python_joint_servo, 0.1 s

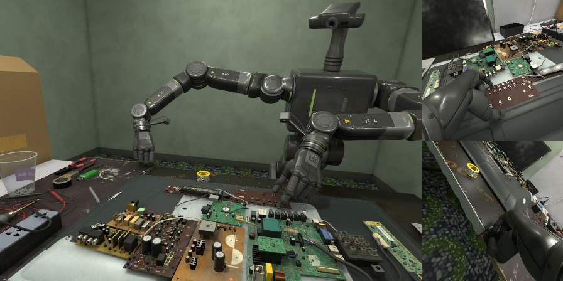R joints 39 102 -77 66 -5 56 72, 294 -671 -5, 6 3 -100, 86 51 7, 4, tips 17 32 105, 19 58 108, 6 43 74, -10 41 66, -22 39 60. L joints 90 -3 -95 84 38 -63 111, 522 -219 54, 3 -47 -88, -100 -1 -2, 44, tips 17 -6 124, 15 -86 125, 6 -44 74, -10 -41 66, -22 -39 60. Torso joints 175. Camera 1049 -310 324, -95 -16 -25, -17 98 4
right.servo_j([0.679, 1.783, -1.341, 1.144, -0.082, 0.980, 1.265])
right.gripper.move(0.004)
right.move_thumb(0.017, 0.032, 0.105)
right.move_index(0.019, 0.058, 0.108)
right.move_middle(0.006, 0.043, 0.074)
right.move_ring(-0.010, 0.041, 0.066)
right.move_little(-0.022, 0.039, 0.060)
left.servo_j([1.578, -0.049, -1.659, 1.467, 0.657, -1.092, 1.934])
left.gripper.move(0.044)
left.move_thumb(0.017, -0.006, 0.124)
left.move_index(0.015, -0.086, 0.125)
left.move_middle(0.006, -0.044, 0.074)
left.move_ring(-0.010, -0.041, 0.066)
left.move_little(-0.022, -0.039, 0.060)
torso.move(0.175)

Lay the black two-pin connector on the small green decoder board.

right.servo_j([0.680, 1.774, -1.344, 1.137, -0.079, 0.983, 1.260])
right.gripper.move(0.000)
right.move_thumb(0.017, 0.034, 0.106)
right.move_index(0.019, 0.055, 0.108)
right.move_middle(0.006, 0.043, 0.075)
right.move_little(-0.021, 0.039, 0.060)
left.servo_j([1.573, -0.054, -1.664, 1.460, 0.655, -1.092, 1.935])
left.gripper.move(0.029)
left.move_thumb(0.016, -0.009, 0.124)
left.move_index(0.015, -0.082, 0.125)
left.move_middle(0.006, -0.043, 0.075)
left.move_little(-0.021, -0.039, 0.061)
